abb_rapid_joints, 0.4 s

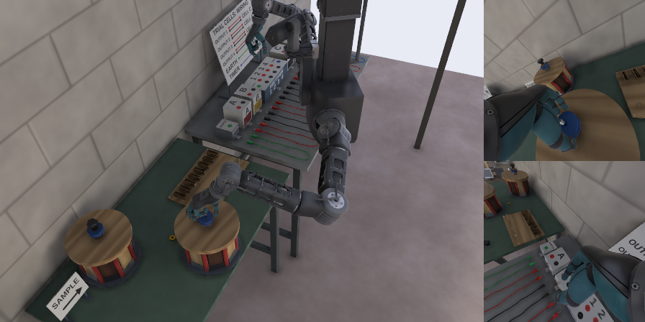R joints 74 101 -26 130 129 -101 48, 252 -321 337, -38 28 -88, 92 6 -38, 13, tips 15 27 125, 15 66 126, 6 43 74, -10 40 66. L joints 55 77 -32 97 77 -80 11, 545 488 214, -3 2 -100, -100 4 3, 58, tips 14 -13 126, 25 -86 125, 3 -87 125, -10 -41 66. Torso joints 228. Base. Camera 432 1457 1434, -2 -70 -71, -99 9 -6
T_ROB_R: MoveAbsJ [73.7,101.3,-26.1,130.2,129.3,-101.3,47.8], vmax, fine, tool0;
T_ROB_R: g_MoveTo 12.8;
T_ROB_R: Set_thumb [15.4,27.0,124.7];
T_ROB_R: Set_index [15.3,66.4,125.5];
T_ROB_R: Set_middle [6.5,43.1,73.6];
T_ROB_R: Set_ring [-10.0,40.2,65.7];
T_ROB_L: MoveAbsJ [55.2,76.8,-32.4,97.1,76.7,-79.7,11.5], vmax, fine, tool0;
T_ROB_L: g_MoveTo 58.2;
T_ROB_L: Set_thumb [14.0,-13.5,125.8];
T_ROB_L: Set_index [24.9,-85.9,125.3];
T_ROB_L: Set_middle [2.6,-87.4,125.1];
T_ROB_L: Set_ring [-9.8,-40.6,66.1];
Set_torso [228.2];
Set_base [0.0,0.0,0.0];

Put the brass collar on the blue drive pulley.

T_ROB_R: MoveAbsJ [73.8,101.5,-26.2,130.3,129.3,-101.1,47.7], vmax, fine, tool0;
T_ROB_R: Set_thumb [15.3,26.6,124.6];
T_ROB_R: Set_index [15.2,66.2,125.5];
T_ROB_R: Set_middle [6.4,43.3,73.0];
T_ROB_R: Set_ring [-10.0,40.4,65.3];
T_ROB_L: MoveAbsJ [64.8,71.3,-31.0,92.8,74.5,-90.5,9.6], vmax, fine, tool0;
T_ROB_L: g_MoveTo 71.2;
T_ROB_L: Set_thumb [15.1,-2.7,124.3];
T_ROB_L: Set_index [23.8,-89.5,125.4];
T_ROB_L: Set_middle [5.5,-89.6,125.2];
T_ROB_L: Set_ring [-9.8,-40.3,65.4];
